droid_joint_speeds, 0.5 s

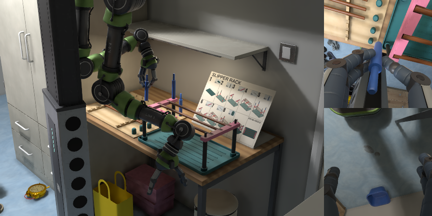R joints 53 -20 97 -31 -102 -52, 152 -407 79, 0 0 -100, 100 0 0, 126, tips 0 -75 146, 12 74 147, -12 74 147. L joints 9 -15 126 40 -101 119, 354 195 269, -11 -2 -99, 41 -91 -2, 8, tips 0 13 144, 12 -12 146, -12 -13 146. Torso joints 839. Base. Camera -502 -1652 1007, 42 82 -39, 89 -45 0

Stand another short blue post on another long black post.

[0.00, 0.00, 0.00, 0.00, 0.00, 0.00, 0.00, 0.000, 0.000, 0.000, 0.000, 0.000, 0.000, 0.000, 0.000, 0.000, -0.29, -0.15, 0.24, 0.03, -0.03, 0.13, 1.00, 0.000, 0.000, 0.000, 0.000, 0.000, 0.000, 0.000, 0.000, 0.000, 0.000, 0.000, 0.000, 0.000]
